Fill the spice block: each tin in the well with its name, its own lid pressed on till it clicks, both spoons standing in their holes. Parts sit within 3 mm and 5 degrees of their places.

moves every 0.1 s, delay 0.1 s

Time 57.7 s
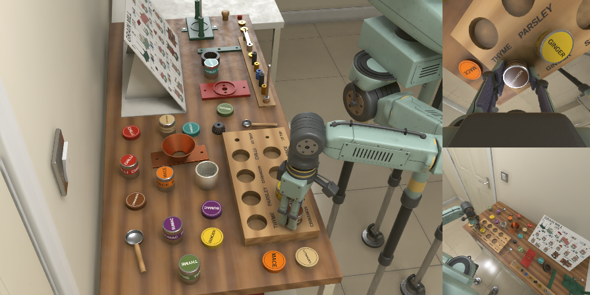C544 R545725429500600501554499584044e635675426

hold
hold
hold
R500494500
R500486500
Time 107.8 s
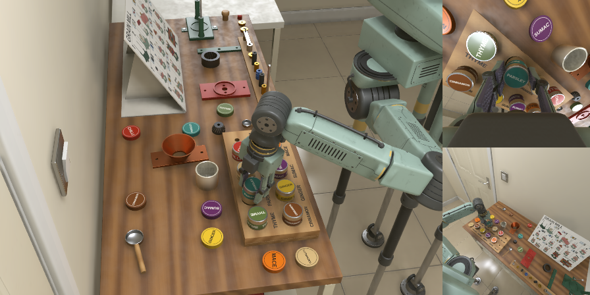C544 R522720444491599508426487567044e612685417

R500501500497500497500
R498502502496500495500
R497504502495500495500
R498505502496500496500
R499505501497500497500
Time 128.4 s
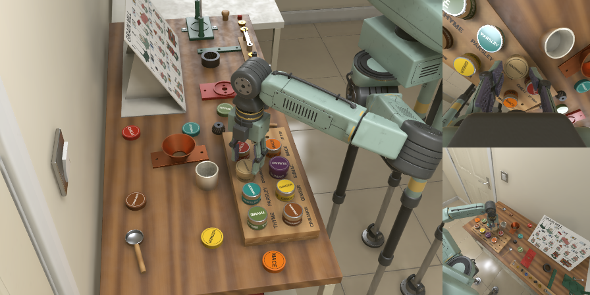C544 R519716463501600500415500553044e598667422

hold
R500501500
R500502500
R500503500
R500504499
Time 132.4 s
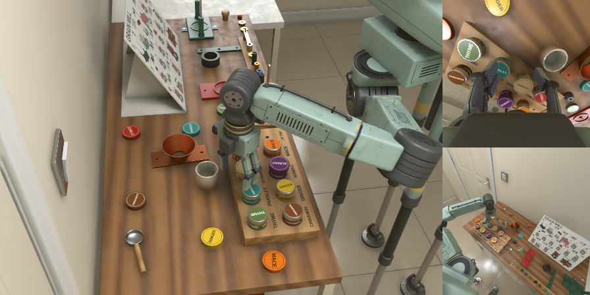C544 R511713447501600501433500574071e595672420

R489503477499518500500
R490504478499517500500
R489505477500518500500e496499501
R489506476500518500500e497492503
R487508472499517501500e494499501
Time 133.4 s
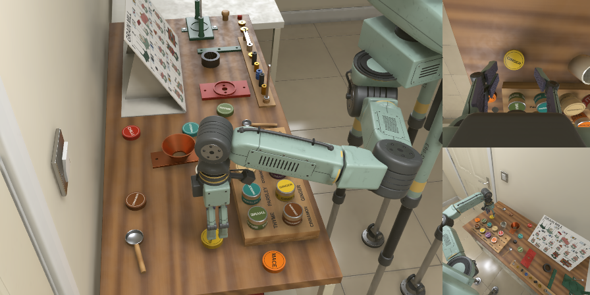C544 R498723420500600501486499599071e587680419

R500508500
hold
hold
hold
R499506501500500501500
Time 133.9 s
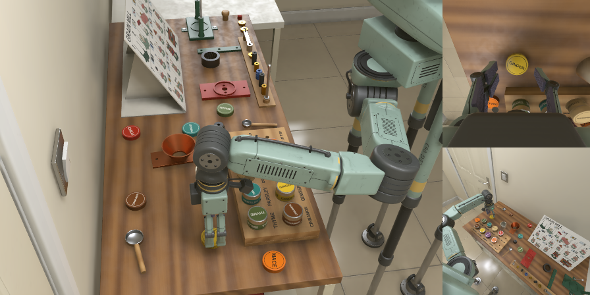C544 R498726420500600500487500599071e587681419

R498512501
R498515500
R499514500
R500512500
R500509500500500500470
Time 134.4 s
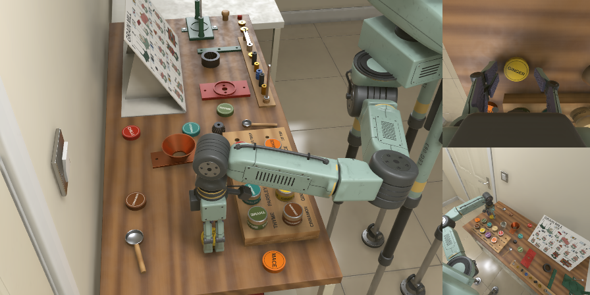C544 R498733420500600500487500599071e587685418

R500506500
hold
R500501500
hold
hold
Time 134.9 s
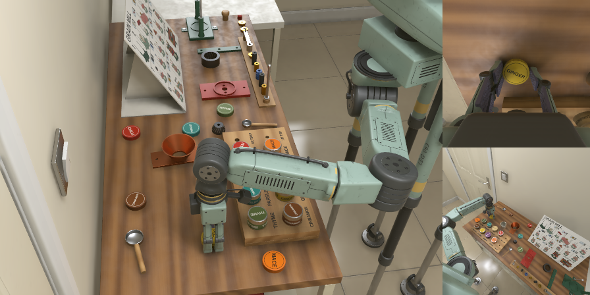C544 R498734420500600500487500599051e587686418

hold
hold
R500492501
R501483501e501489502
R506474504e505485502
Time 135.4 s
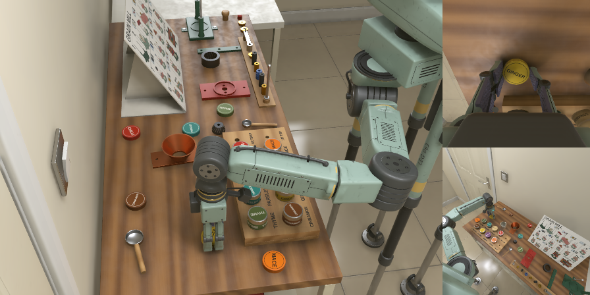C544 R498731421500600500487500599050e587684418

R513469508502500500500e511484502
R522468514503500500500
R529469519504500500500
R534473523505500500500
R537477525506500501500e534490502
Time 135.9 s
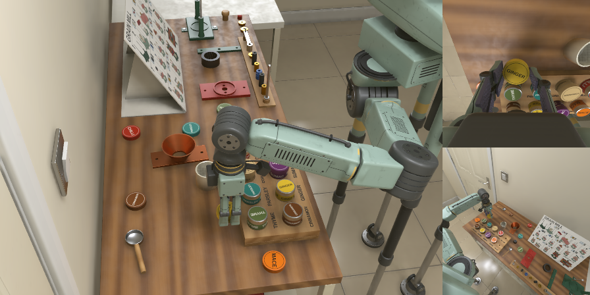C544 R510715429498600505487495599050e598678418

R539482526506500500500e540482506
R540486526506500500500e539484508
R539492526505500500500e537496506
R537498525504500500500e534503505
R528506519503500499500
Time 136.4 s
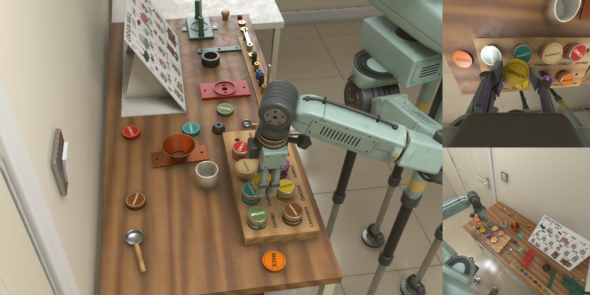C544 R531708442497599513487487598050e619673422

R520513513503500499500
R510515506
R503512502
R500507501
hold
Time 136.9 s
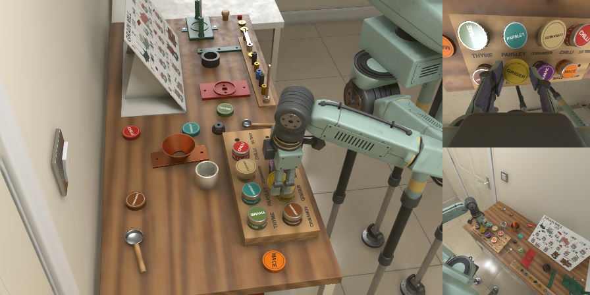C544 R537714446498599515487484598050e624677421

hold
hold
R506502500
R512504501
R513504502
R510504502
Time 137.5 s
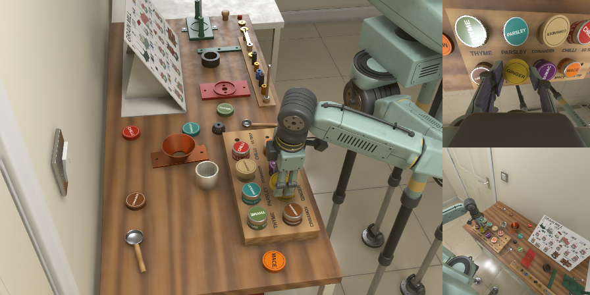C544 R540715446498599515487485598050e628679422

R506504501e507501502
R502504500e503500501
R500504500e501500500
R500503500
R500502501
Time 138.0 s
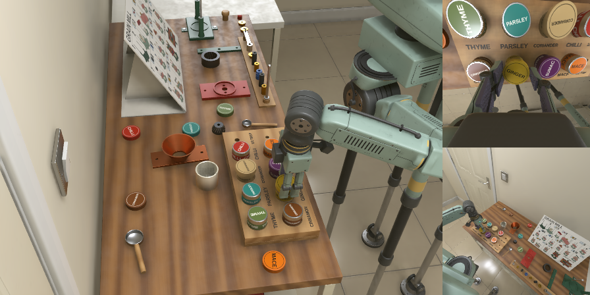C544 R542718447498599515487484598050e630679422

R500501503
R499501503496500500500
R499501502492500499500
R499502502491500499500
R500503502492500499500
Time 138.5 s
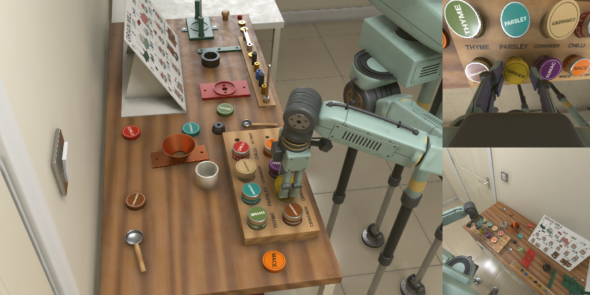C544 R542718448499600508487492599050e629676423

R500503500494500499500
R500502500
R500501500499500500500
hold
hold
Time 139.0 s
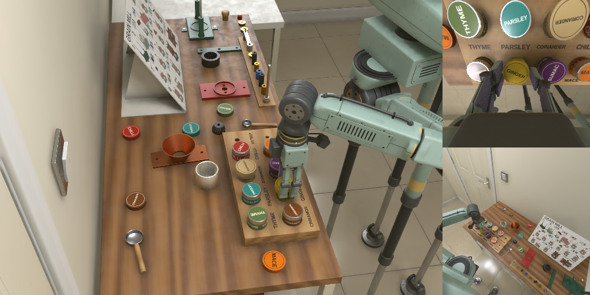C544 R542719448500600500487500599050e628674423

R500504500
R500507500
R500508500
R500510500
R500510499
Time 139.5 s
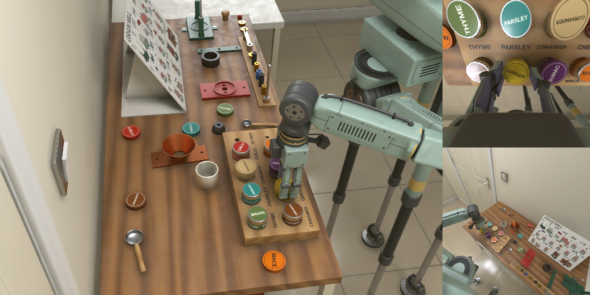C544 R542720448499600500487500599050e628675423

hold
hold
hold
R499504499e501498501
R500501500499500500510
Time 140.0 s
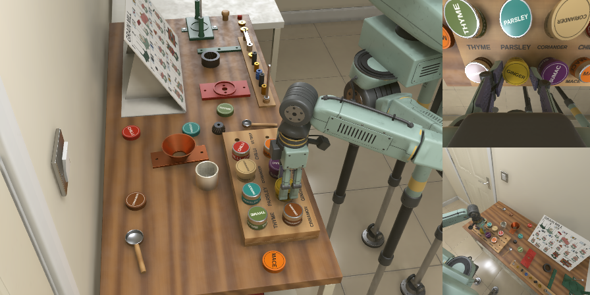C544 R542721448500600501487499599050e628675423

R500500499
R500500499500500500500
hold
R500498500
R500491500
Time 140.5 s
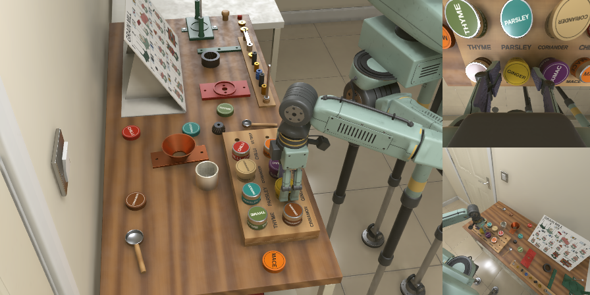C544 R542721448500600500487500599061e628674423

R499483497500502500510
R497482483500507500500
R494487469500511500500e496503498
R493494465500515500500e497501499
R494498467499517500500e499494502
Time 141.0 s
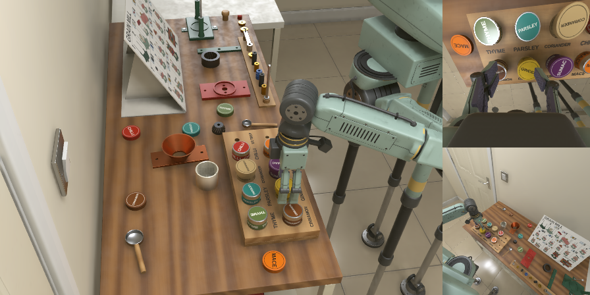C544 R539713437500600501502499600070e627674423

R495499472499518500500e498495501
R495500474499518500500
R495502476499517500500
R495504477499518500500e496502498
R495504477500518500500e498494501
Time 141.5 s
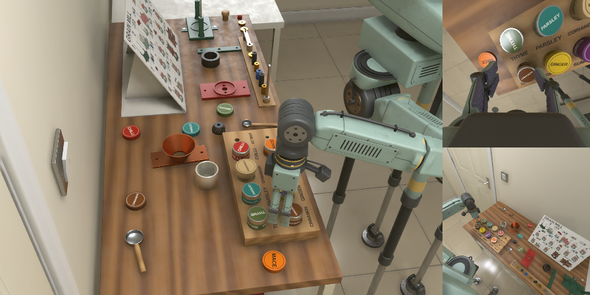C544 R536714423500600500536500593070e624675422

R496504475499517500500e498498500
R495507472499517501500e494508496
R494511470500517501500e492514494
R494517473500515500500e492515494
R495521477499512500500e493514495
